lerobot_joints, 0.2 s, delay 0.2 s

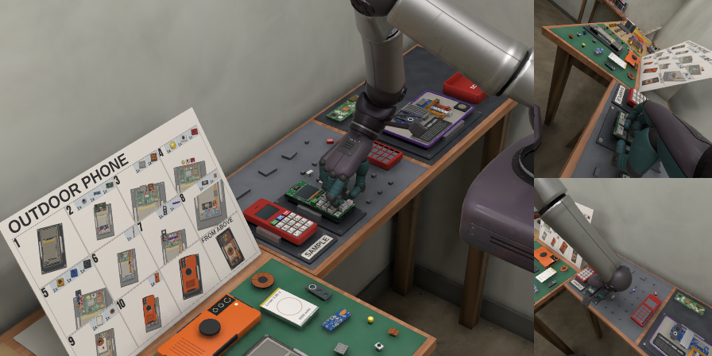R joints -18 62 -36 109 -92 -71 17, 436 39 26, 2 4 -100, 10 99 5, 11, tips 18 29 106, 17 66 109, 6 43 74, -10 40 66, -21 40 60. Torso joints 758. Base. Camera -335 1189 1071, 52 -62 -58, -77 -63 -2
{"j1.pos": -17.6, "j2.pos": 61.8, "j3.pos": -36.1, "j4.pos": 109.1, "j5.pos": -91.7, "j6.pos": -70.6, "j7.pos": 17.1, "grip.pos": 11, "thumb_x.pos": 17.7, "thumb_y.pos": 28.7, "thumb_z.pos": 105.9, "index_x.pos": 17.2, "index_y.pos": 65.6, "index_z.pos": 108.6, "middle_x.pos": 6.4, "middle_y.pos": 43.4, "middle_z.pos": 74.2, "ring_x.pos": -10.0, "ring_y.pos": 39.7, "ring_z.pos": 66.1, "little_x.pos": -21.0, "little_y.pos": 39.5, "little_z.pos": 59.6, "t1.pos": 758.1, "forward.pos": 0.0, "left.pos": 0.0, "turn_left.pos": 0.0}

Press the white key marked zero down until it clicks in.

{"j1.pos": -18.6, "j2.pos": 64.0, "j3.pos": -35.3, "j4.pos": 108.9, "j5.pos": -90.4, "j6.pos": -67.7, "j7.pos": 16.3, "grip.pos": 15, "thumb_x.pos": 17.6, "thumb_y.pos": 28.5, "thumb_z.pos": 105.9, "index_x.pos": 15.3, "index_y.pos": 71.5, "index_z.pos": 114.0, "middle_x.pos": 6.4, "middle_y.pos": 43.4, "middle_z.pos": 74.0, "ring_x.pos": -10.4, "ring_y.pos": 39.9, "ring_z.pos": 65.4, "little_x.pos": -20.7, "little_y.pos": 39.5, "little_z.pos": 59.7, "t1.pos": 756.7, "forward.pos": 0.1, "left.pos": 0.2, "turn_left.pos": 0.0}
